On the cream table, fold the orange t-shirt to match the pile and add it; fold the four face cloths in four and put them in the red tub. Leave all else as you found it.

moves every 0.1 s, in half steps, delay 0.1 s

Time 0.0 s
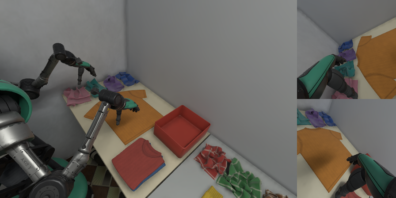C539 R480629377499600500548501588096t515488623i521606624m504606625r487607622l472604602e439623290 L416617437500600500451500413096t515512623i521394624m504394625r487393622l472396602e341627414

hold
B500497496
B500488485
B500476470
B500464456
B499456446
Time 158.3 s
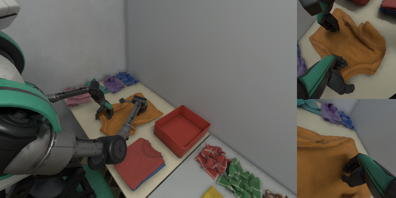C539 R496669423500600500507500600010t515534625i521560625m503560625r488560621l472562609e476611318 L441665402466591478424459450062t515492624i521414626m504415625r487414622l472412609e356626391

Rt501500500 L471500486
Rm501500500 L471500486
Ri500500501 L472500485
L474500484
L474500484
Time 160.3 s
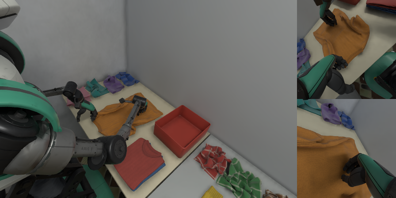C539 R496669423500600500507500600010t515534625i521560625m504560625r488560621l472562609e476611318 L421657394471594483419467451062t515492624i521414626m504414625r487414622l472412609e331619388

L501462515506506490500
L500478509504504494500
hold
hold
Ri499500500
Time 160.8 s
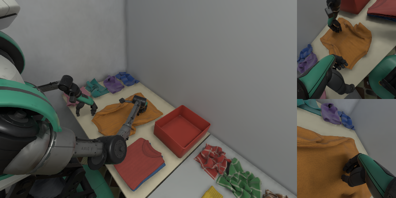C539 R496669423500600500507500600010t515534625i521560625m504559625r488560621l472562609e476611318 L421652396476596486416472453062t515492624i521414626m504414625r487414622l472412609e329617389

hold
R501498497500498500500t500499500m500501501 L502498504500502500500t500499500i500501500m500501500r500501500l500501500
R502488495m500501500 L504496507501506497500
R504472494500496500500t500498500i500501500m500502500r500501500l500501500 L505492515504514494500i499500500m501500500r500503500l500503500
R503454492500496500500i501501500 L506490521504520491500t501493500i500503500m500501500l500502500
R501448488501494502500t500498500i501502500m500502500r500502500l500502500 L507490528504524489500t500498500i500502500m500502500l500502500
R500454487501492502500 L509492531504526489500i500500499m500501500r500503500l500502500
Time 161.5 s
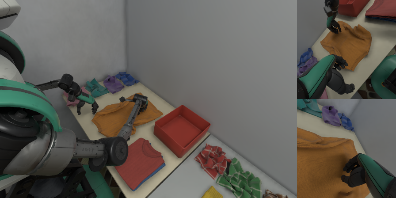C539 R496663422500600500504500600013t515532625i521560625m504561625r488561621l472563609e478611315 L422650400479597491411477461057t515488624i521416626m504415625r487416622l472415609e327615393

R501466484500492500500t500498500i500502500m500501500r500502500l500502500 L509494531504528489500t500495500i500503500m500503500r500504500l500503500
R502476481500492500500m500501500 L510496533504528489500t500498500i500502500m500502500r500502500l500502500
R500486473500490500500t500498500i500502500m500502500r500502500l500502500 L510500533502528490500t500496500i500506500m500505500r500503500l500503500
R497490468501486502500i500502500l500502500 L511500535502530490500t500499500i500501500m500501500
R496492462501484502500t500498500i500503500m500502500r500502500l500503500 L512500538501532488500t500493500i500503500m500501500r500504500l500503500
